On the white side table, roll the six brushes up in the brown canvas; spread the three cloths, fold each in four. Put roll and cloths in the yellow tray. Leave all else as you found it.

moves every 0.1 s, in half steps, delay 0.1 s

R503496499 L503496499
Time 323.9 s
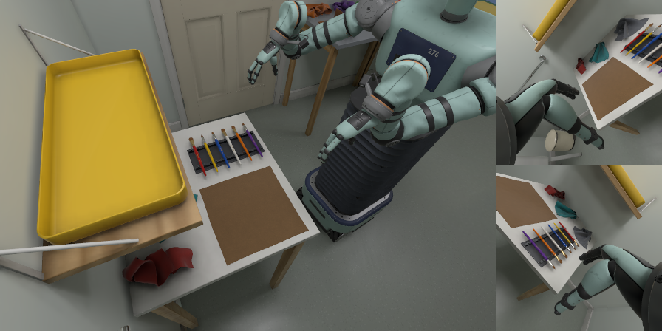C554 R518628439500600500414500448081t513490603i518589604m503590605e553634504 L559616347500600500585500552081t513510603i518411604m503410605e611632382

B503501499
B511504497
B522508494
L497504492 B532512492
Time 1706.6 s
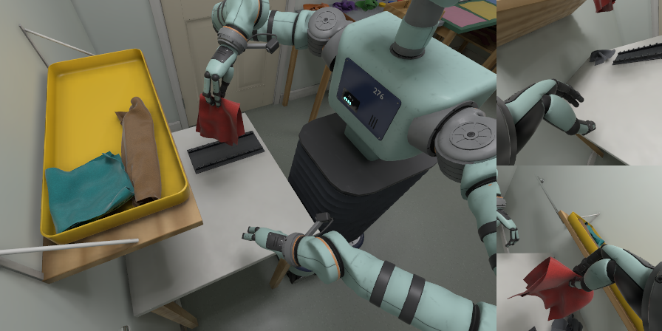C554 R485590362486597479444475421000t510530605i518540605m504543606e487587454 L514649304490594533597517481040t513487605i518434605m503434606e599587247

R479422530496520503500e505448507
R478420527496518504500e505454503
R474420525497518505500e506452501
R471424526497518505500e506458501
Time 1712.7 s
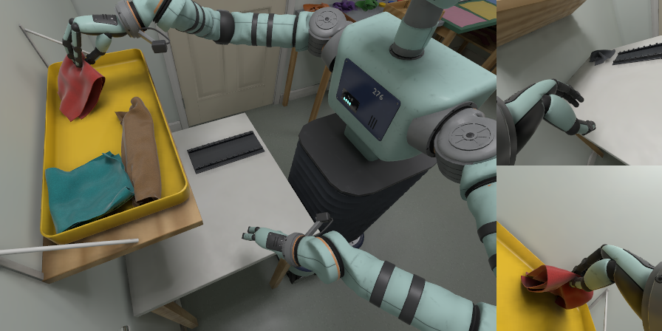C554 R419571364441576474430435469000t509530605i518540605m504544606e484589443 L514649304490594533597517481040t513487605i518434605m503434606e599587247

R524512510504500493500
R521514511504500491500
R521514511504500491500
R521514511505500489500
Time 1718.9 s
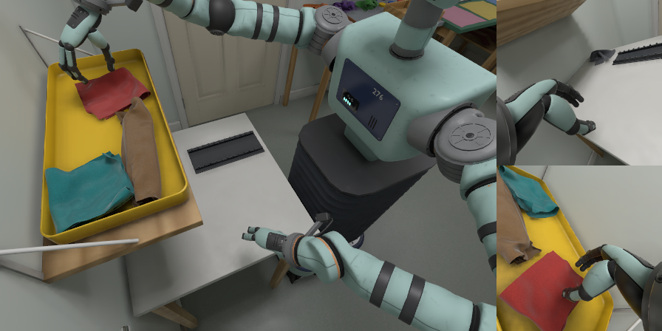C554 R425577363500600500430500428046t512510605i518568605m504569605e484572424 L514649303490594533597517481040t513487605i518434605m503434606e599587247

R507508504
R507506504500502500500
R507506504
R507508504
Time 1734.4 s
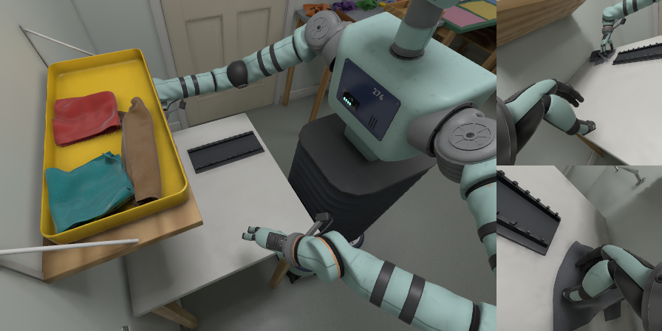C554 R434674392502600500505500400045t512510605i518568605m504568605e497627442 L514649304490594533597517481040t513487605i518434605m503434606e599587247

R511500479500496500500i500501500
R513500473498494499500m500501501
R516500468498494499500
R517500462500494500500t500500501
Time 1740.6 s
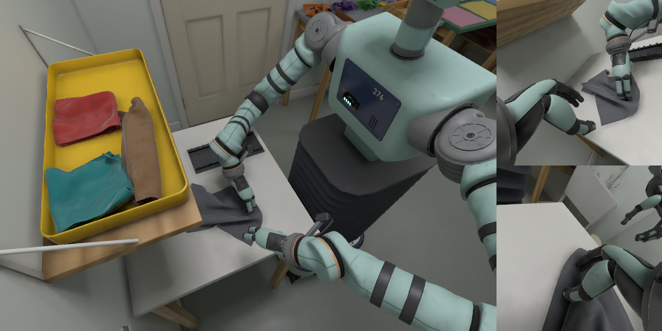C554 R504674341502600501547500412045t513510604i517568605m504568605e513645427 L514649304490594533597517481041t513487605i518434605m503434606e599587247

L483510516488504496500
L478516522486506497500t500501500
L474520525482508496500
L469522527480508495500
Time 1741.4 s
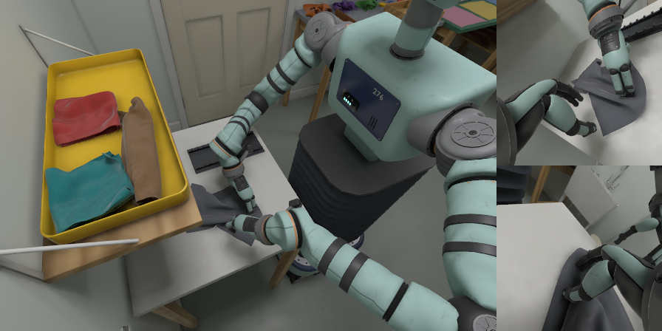C554 R504674341502600501547500412045t513511604i517568605m504569605e513646427 L503659312498599511595505469046t513490605i518431605m503432606e580595252

Rm499500501 L479524519487504498500
L487522513492504498500
L493522510494502499500
Rt500499500 L497520505
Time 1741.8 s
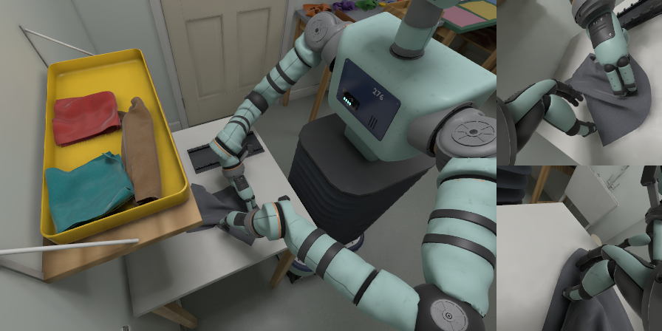C554 R504674341502600501547500412045t513511605i517568605m503568606e513645427 L498665315501600503594500466046t513490605i518431605m503432606e572599257

L501518503
Rt500499499 L502518501
L502518501
L502516501
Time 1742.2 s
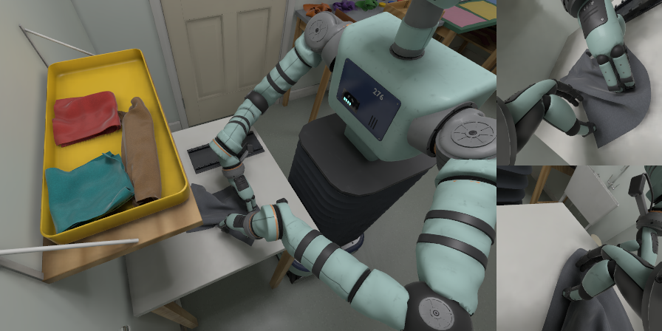C554 R504674341502600501547500412045t512511605i517568605m503568606e513645427 L498670315500600502594500466046t513490605i518431605m503432606e571602258

Rm501500500 L502514501
L500510500
L500506500
hold
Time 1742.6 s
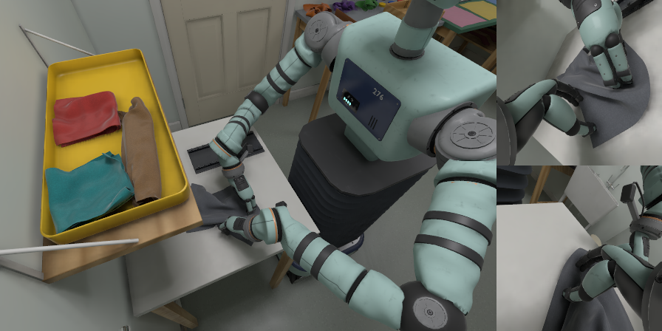C554 R504674341502600500547500412046t512510604i517568605m504568605e513646427 L498673315500600502594500466046t513490605i518431605m503432606e571605259

hold
Rt500501500
L501498503498500499500
Rm499500500 L501498503496502500500
L503498504494502504500
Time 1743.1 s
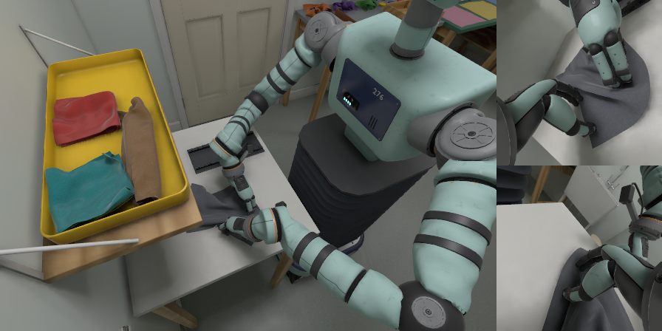C554 R504674341502600500547500412045t513510604i517568605m504568605e513646427 L498674315501600501594500466046t513490605i518431605m503432606e571605259

L503498504494500504500i499500500
R501498503 L501500503495500502500
L502500501495500502500
Rt501500501 L503498499496498500500
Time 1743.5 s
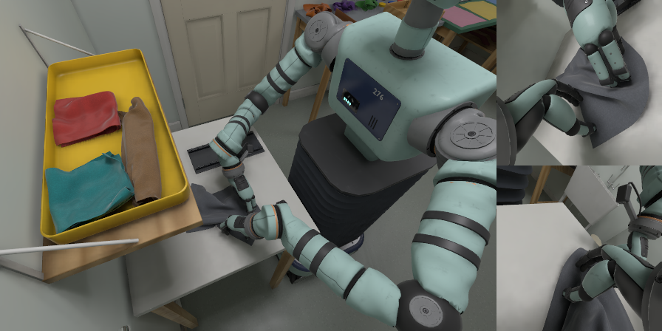C554 R504674341502600501547500412045t512511604i517568605m503568605e513646427 L498674316499600496594500465046t513490605i517432605m503432606e570606260

R502500501500502500500 L504500500498496499500
R501500503500504500500m501500500 L507500499500492500500
R502500505500506500500 L511500496500488500500i500501500
R501500507500506500500t501500500 L513500496498486499500
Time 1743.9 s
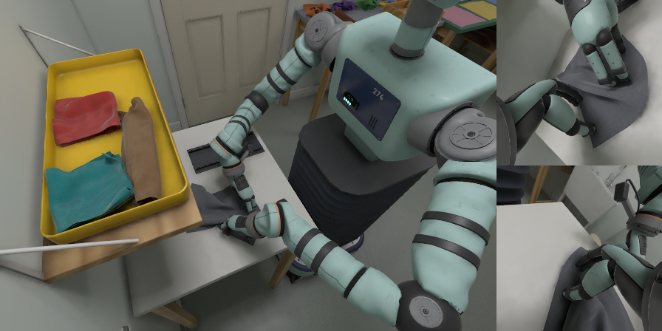C554 R504674341502600501546500411045t512511605i517568605m503568605e513646427 L499674315498600495595500469046t513490605i517431605m503432606e571607259

R501500507500508500500 L516500495498484499500i501502500
R501500507500508500500t501499499 L516500495500482500500
R503500508500508500500 L516500495500480500500
R503500508500510500500 L519500494498480499500
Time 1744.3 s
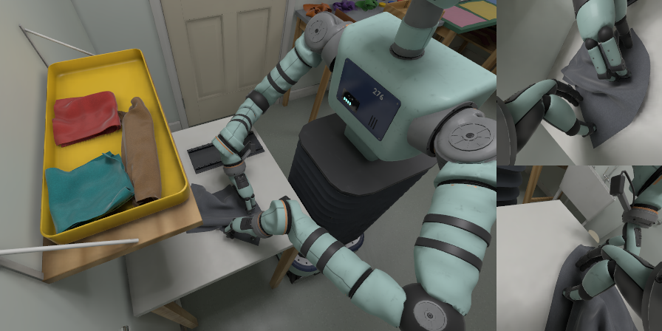C554 R504674343501600501540500409045t513511605i517568605m504569605e514646429 L502674314499600495598500482045t513490605i518432605m503432606e574609259

R503500508500510500500t500499500m499499500 L519500494498480499500
R501500507500508500500 L517500497500480500500
R501500507500508500500 L517500497500482500500
R501500507500506500500m500499501 L516500499500482500500i499501500
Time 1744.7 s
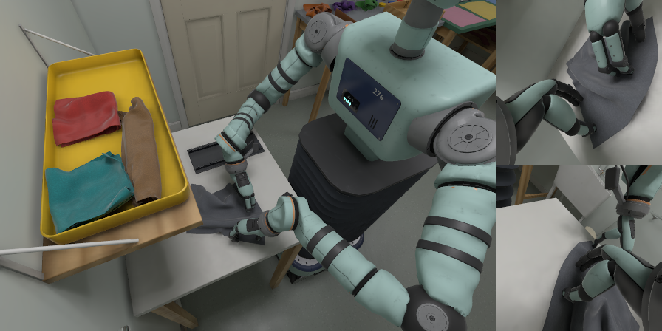C554 R504674344502600501534500406045t513510604i518568605m503568605e515647431 L506674313499600495600500497045t513490604i518432605m503432606e576612259

R503500508500506500500 L516500499499482497500
R503500508500506500500 L518500500499484497500
R503502508500506500500 L517500502500484500500
R503502508502506501500 L517500502500482500500
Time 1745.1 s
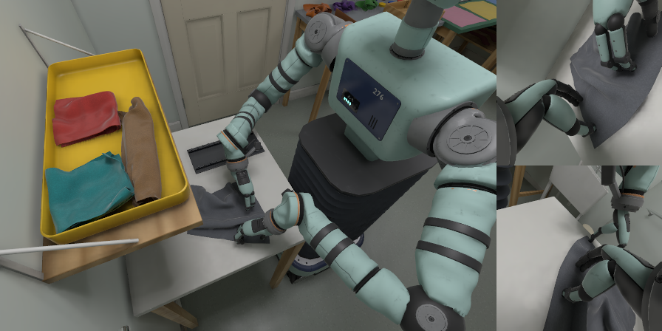C554 R504674345502600500530500405046t513510604i518568605m503568605e516648433 L509674312500600495600500510045t513490604i517432605m503432606e577614259

R503500508502506501500t499501500 L518500500500482500500
R503500508 L518500500498482499500
R503500508501504498500m501500500 L517500502498484499500
R504502506501506498500 L516500504500486500500
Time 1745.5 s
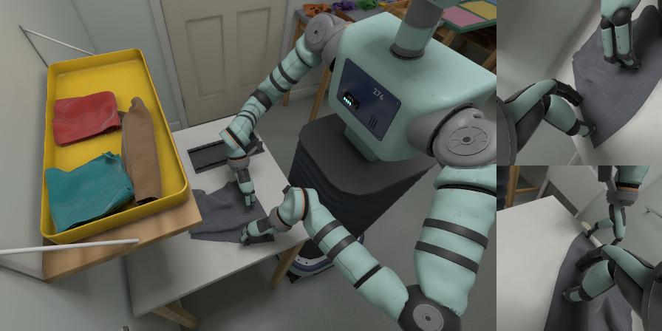C554 R505674346501600500526500404045t512511604i518568605m503568605e517649435 L512674312501600495597500523045t513490604i517432605m503432606e578617260

R504502506t501500500 L514500503501486498500
R504502506502502501500 L513500502501490498500i501501500
L508500502500492500500
L506500501
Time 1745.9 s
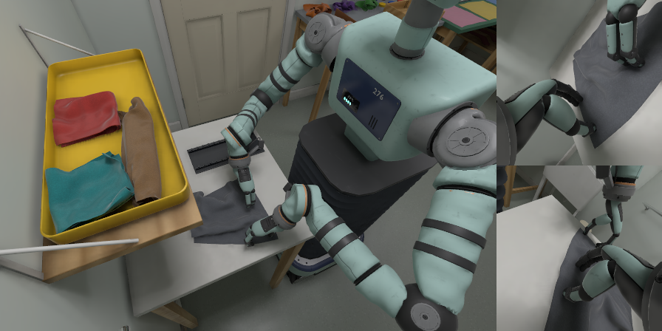C554 R505674347501600500523500403045t512511604i518568605m504568605e518649436 L515674313501600495595500531045t513490604i518432605m503432606e579619261

Rt501499500
R501500503
Rm500500501
hold
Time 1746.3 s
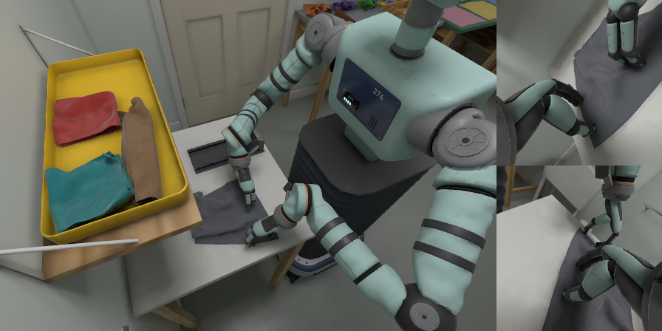C554 R505674347502600501523500403045t513510604i518568605m504568605e518649436 L515674313501600495595500532045t513490604i518432605m503432606e579620261

R501496503 L502496501i499500500
R499484502m499500500 L500484500
R498472499t499500500m499499500 L498474499
R498466499 L498470499
R494470499t499502500i500499500m500499500 L494474499t500497500i500503500m500503499
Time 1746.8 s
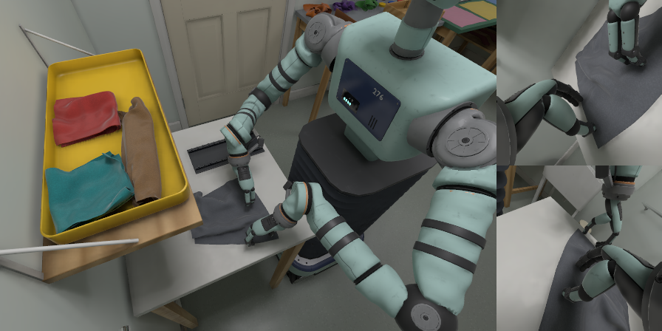C554 R505671347502600501523500403046t513510604i518568605m503568606e516648436 L515671312501600495595500532045t513490604i517432605m503432606e579619260

R482480496t500506500i500496500m500498499 L487484500t500495500m500502499
R466488492t500501500i500499500m500499499 L478492500498502499500t500499500i500501500
R447492489500498500500i500499500 L465496498498506499500t500498500i500502500m500501500
R430494488500496500500e477480471 L454496497500506500500t500492499i500506500m500503500
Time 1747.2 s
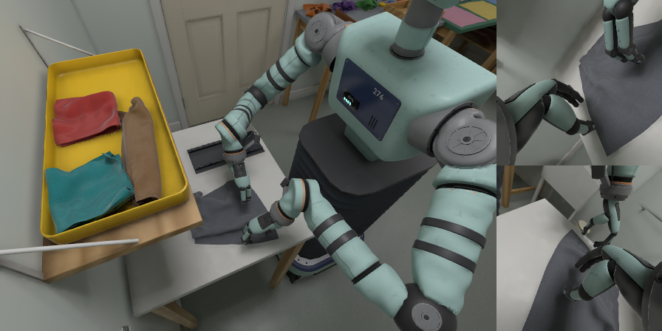C554 R501667346502600501524501403040t513513604i517566605m503566605e512645434 L512668312502600495595500532040t513487605i517434605m503434605e576617261

R419494484498496499500t500499500 L447494498502506501500t500499500i500501500m501500500
R412494483497496501500 L445496499500508500500m501500500
R410494484499496502500 L443496498500508500500m500499500
R414494484499496502500 L445496499500508500500e468488515
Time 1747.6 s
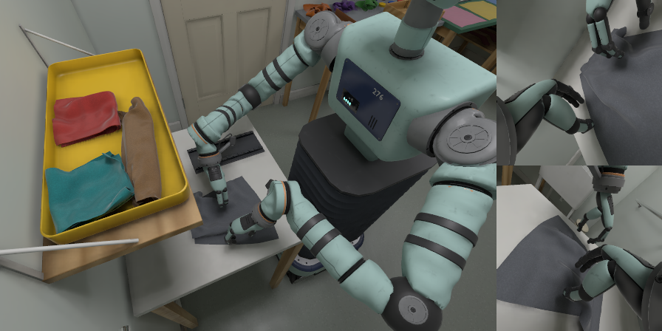C554 R483666343503600501527500404042t512512604i517566605m503567605e506639427 L500668311502600495596499527036t513484604i517436605m504435605e571615263

R422494486499496502500 L451496500499508502500
R435496488 L460496500501506503500
R453496490 L473496500501504503500
R473496496500498504500 L484496501
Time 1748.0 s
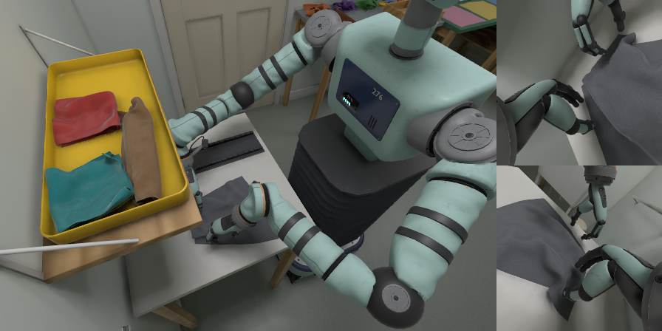C554 R465666339503600501530500404042t513512604i517566605m503567605e499630417 L489668311502600495598499521038t513486605i517435605m503435605e565613267

R489500499 L495500502500502500500
R499508502 L502506501
R502514501 L504512502
R502518501 L502514501
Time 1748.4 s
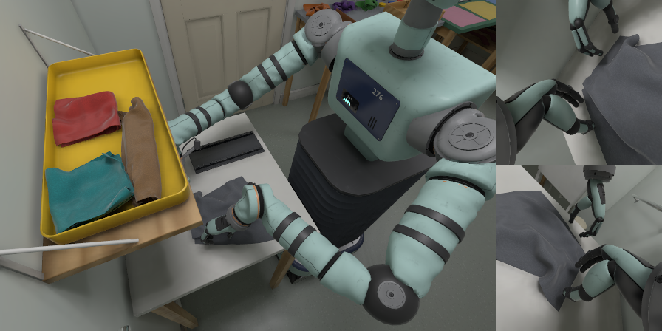C554 R461667338502600501531500405042t513512604i517566605m503567605e499628414 L486668311502600495598499520038t513486605i517435605m503435605e563614268

R502522501 L502516501
R504522502 L502516501
R504516502 L502512501
R502510501 L502508501
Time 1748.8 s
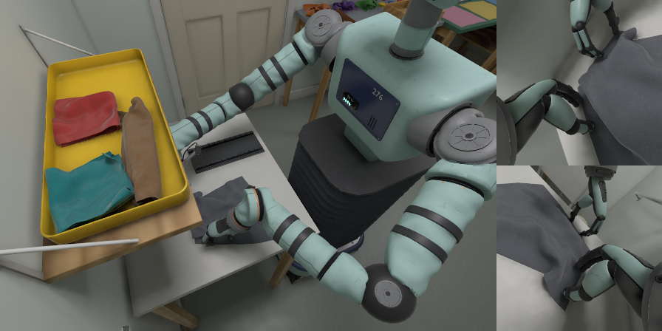C554 R461672338502600501530500405042t513512604i517566605m503567605e500629413 L486673311502600495598499520038t513486605i517435605m503435605e564616268

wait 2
Rm500500501
hold
Li501500500
R503498504
Rm501501500
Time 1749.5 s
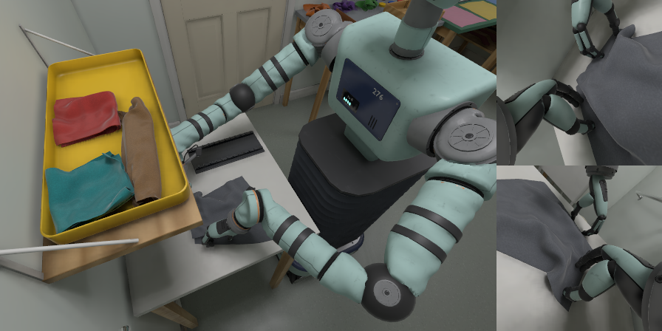C554 R461674338501600501530500405042t513512604i517566605m503566605e500629413 L486674311502600495598499520038t513486605i517435605m503435605e564617269

R502500501
hold
R502498501 L502498501500498500500
R500498500 L503498499500496500500
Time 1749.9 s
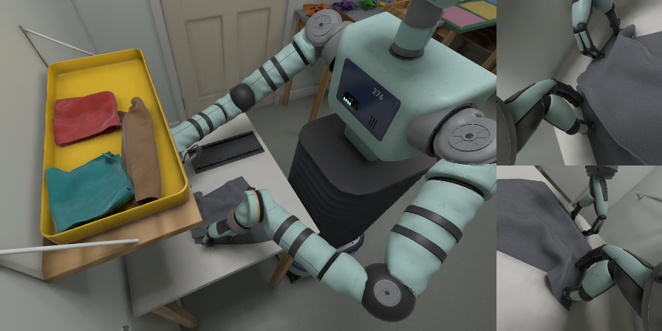C554 R461674338501600500530500405042t513512604i517566605m504566605e500629413 L486674311502600495598500520038t513486605i518435605m503435605e564617269

R498498499500498500500 L503498495500496500500i500500501
R498498499m500502501 L504498493500494500500
R496498498500496500500 L503498490500490500500
R495498497500496500500m499502501 L504500488498488499500i499500500
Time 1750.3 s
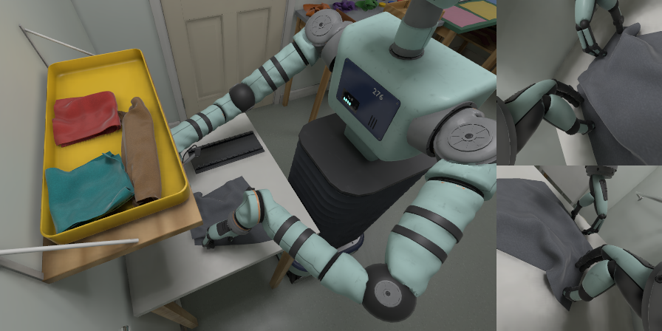C554 R460674338501600500532500405042t513512604i517566605m504567605e500629412 L487674310501600495597500524038t513486605i518435606m503435605e564617269

R495500497500496500500 L504498487498488499500
R495500497500494500500 L504498484500486500500
R493500496502494501500 L504498484500486500500
R493500496502494501500 L504500484500486500500
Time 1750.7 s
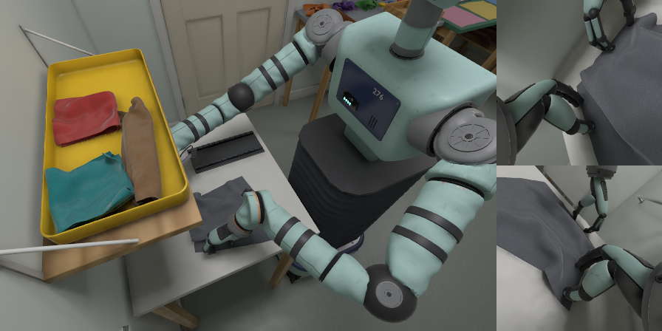C554 R459674337502600500536499407042t513512604i517566605m503567605e499626409 L487674306502600495594500534038t513486605i517436606m503435605e565618269

R492500498502494501500 L504500484500484500500
R492500498500494500500 L505500485498484499500i500499499
R493500496500494500500 L504500484498484499500
R495500497502494501500m499500500 L504500484500484500500
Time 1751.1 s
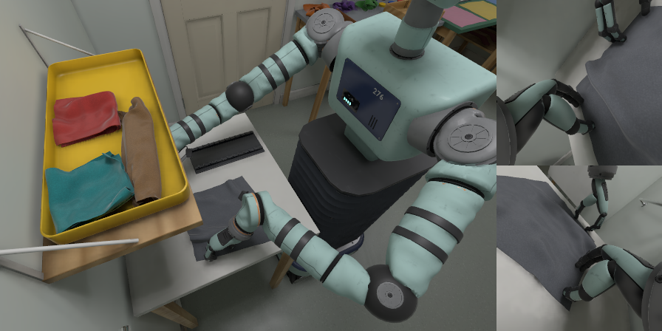C554 R456674336502600500540499408043t513512604i517566605m503567605e498621404 L488674303503600495590500545038t513486605i517436605m503435605e566618269

R495498497502496501500 L503498486500486500500
R495498497502496501500 L504498487500488500500
R496500498500496500500 L504498488500490500500
R498498499500496500500m500501501 L503498490500490500500i500500501
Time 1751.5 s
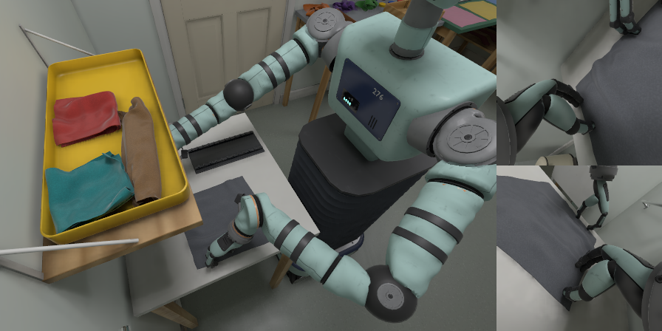C554 R454674335502600500543500410042t513512604i517566605m503567605e498615398 L488674299503600496584500554039t513486605i517435605m503435605e566619269

L502498492500492500500
R504498504m501501501 L503498495500494500500
L502500496498496499500
hold
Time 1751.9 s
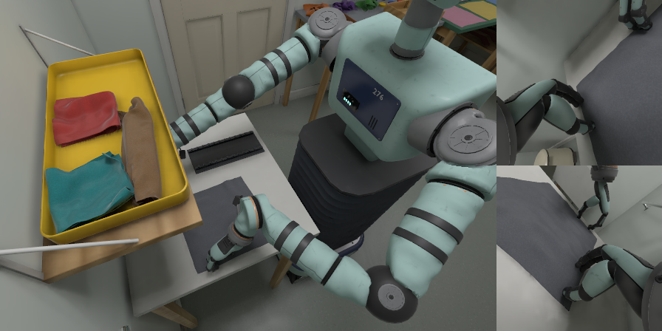C554 R454674335502600500545499411042t513512604i517566605m503567605e498609393 L489674298503600496581500558038t513486605i518435606m503435605e566619269

R506498505502500501500
Li501499500
hold
R505498503 L502498501
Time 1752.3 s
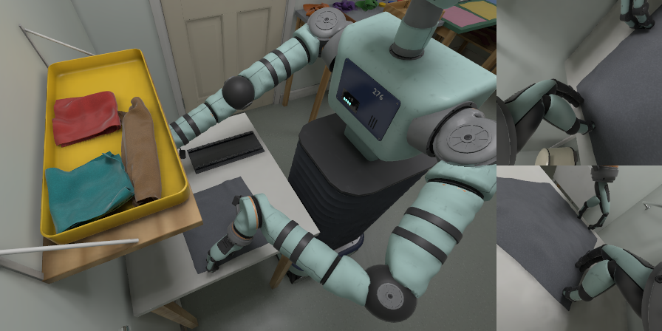C554 R454674335502600501545500411042t513512604i517566605m504567605e498610394 L489674297503600495581500559038t513486605i518436605m503435605e566619269

R505490503500502500500 L503492504
R508482506500504500500m500501500 L503486504i500499500
R512474508500506500500 L503478504
R515472510500508500500m500499499 L505476503i499500500
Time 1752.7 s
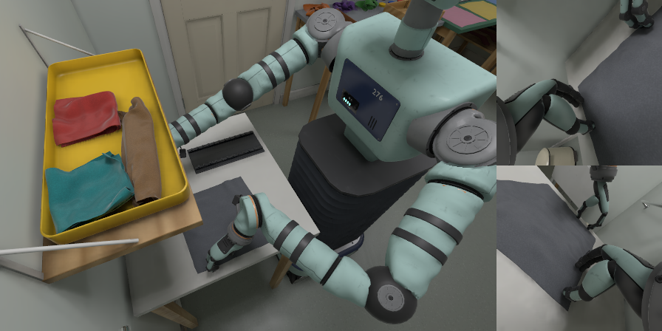C554 R454672335502600501543500410043t513512604i517566605m504567606e497614398 L489672298504600495581500559039t513486605i518435605m503435605e566619268

R515476510500510500500 L505478503
R514482507500512500500t500496500i500504500m500503500 L505482503t500504500i500496500m500496500
R513488506498512499500 L505488503t500506500i500495500m500494500
R512494508498514499500 L505494503i500495500
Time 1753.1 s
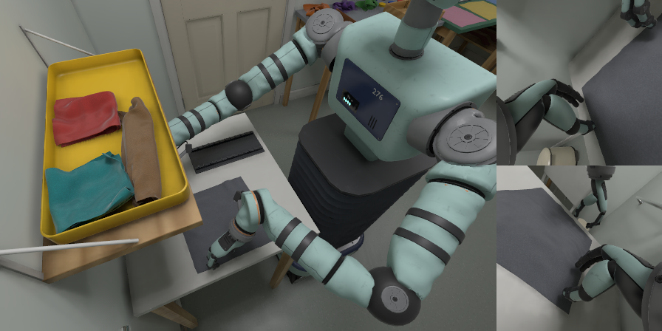C554 R457668336502600501535501406045t513510604i518568605m504568605e497622406 L490668298504600495581500558042t513487605i518433605m503433605e566617268

R514496507498518499500 L506494505502502501500
R515494510498520499500 L506494505
R515494510500522500500 L506494505
R515494510500526500500 L508494506500502500500
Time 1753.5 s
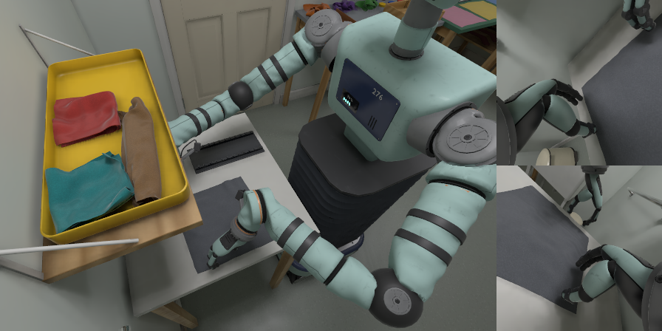C554 R460667338502600500522500402049t513508604i518570605m504570605e499628413 L491668299503600496582500558050t513492605i518429605m503429605e567617267

R514496512501528498500 L508494506502502501500
R514496512499528497500 L508494506502502501500
R516496513498530499500 L508496506502502501500
R516496513500532500500 L508496506502504501500
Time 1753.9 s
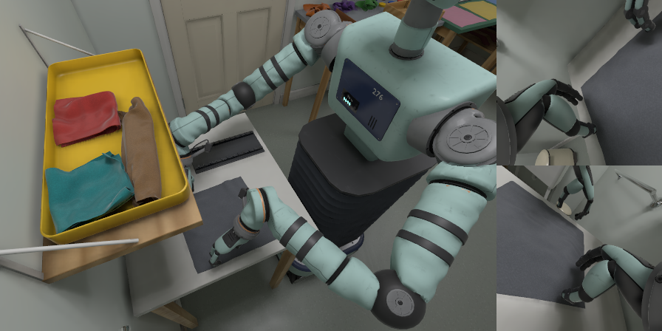C554 R462666340502600500500500400050t513508604i518570605m504570605e501633420 L492667300503600497583500556050t513492605i518429605m503429605e568617266

R517496511500532500500 L508494506502504501500
R516496513500534500500 L510496507502504501500
R516496513500534500500 L510496507
R516496513500534500500 L510496507502502501500
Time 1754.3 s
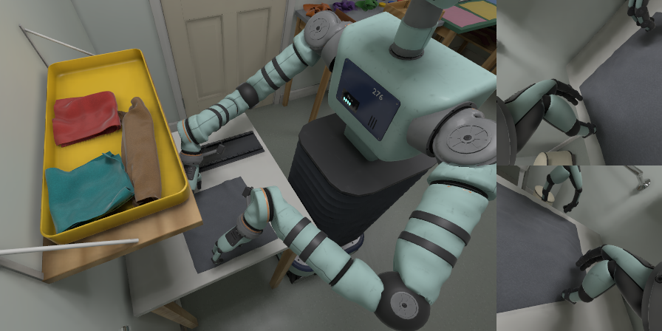C554 R466666342502600499474500403050t513508604i518570605m504570605e505638426 L494667301502600498584499554050t513492605i518429605m503429605e569617265

R514498512500534500500 L507496508504504502500
R514498512500534500500 L507496508
R516496513498534499500 L508494506501504503500
R516496513500534500500 L508494506501504503500
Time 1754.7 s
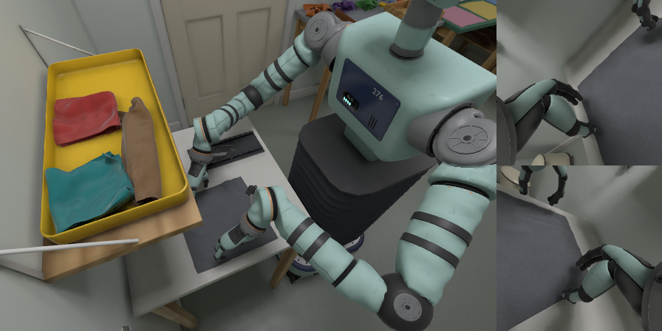C554 R469666345502600498449499414050t513508604i518570605m504570605e509642430 L495666303501600500585499552050t513492605i518429605m503429605e570618265

R514498512501534498500 L508496506502504501500
R513498511501532498500 L507498508
R513496511500528500500 L507498508502502501500
R513496511500526500500 L508496506504504502500
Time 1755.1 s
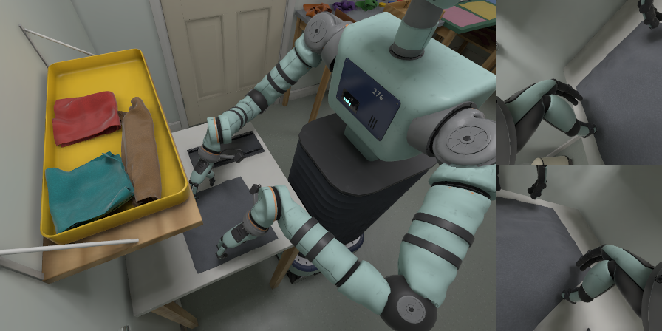C554 R471666347502600497429500429050t513508604i518570605m504570605e513646429 L496666304500600501587500550050t513492605i518429605m503429605e572618264

R511498510500526500500 L506496505
R509498509502524501500 L506496505502502501500
R510498507502520501500 L506496505
R508496506500518500500 L504496504500502500500
